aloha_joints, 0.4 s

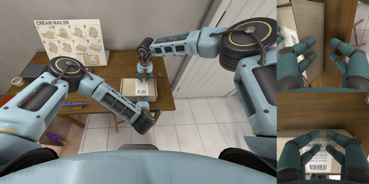R joints 103 9 -124 75 -73 61 -31, 539 -34 84, 10 0 -99, 1 -100 0, 13, tips 19 -15 131, 19 15 131, -19 14 130, -19 -13 130. L joints 82 4 -121 116 -150 91 -52, 381 -21 34, 69 0 -72, -72 0 -69, 29, tips 19 23 131, 19 -23 131, -19 -22 131, -19 23 131. Torso joints 673. Base. Head 0 58. Camera 121 0 579, 53 0 -85, 0 -100 0
[1.424, 0.064, -2.119, 2.027, -2.624, 1.596, -0.914, 0.26, 0.019, 0.023, 0.131, 0.019, -0.023, 0.131, -0.019, -0.022, 0.131, -0.019, 0.023, 0.131, 1.793, 0.150, -2.158, 1.303, -1.273, 1.062, -0.540, 0.12, 0.019, -0.015, 0.131, 0.019, 0.015, 0.131, -0.019, 0.014, 0.130, -0.019, -0.013, 0.130, 0.673, 0.000, 0.000, 0.000, 0.001, 1.012]

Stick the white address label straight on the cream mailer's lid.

[1.426, 0.065, -2.117, 2.027, -2.622, 1.595, -0.916, 0.26, 0.019, 0.023, 0.131, 0.019, -0.023, 0.131, -0.019, -0.023, 0.131, -0.019, 0.023, 0.131, 1.831, 0.185, -2.186, 1.466, -1.320, 1.014, -0.420, 0.12, 0.019, -0.015, 0.131, 0.019, 0.014, 0.131, -0.019, 0.015, 0.131, -0.019, -0.015, 0.131, 0.672, 0.000, 0.000, 0.000, -0.001, 1.010]
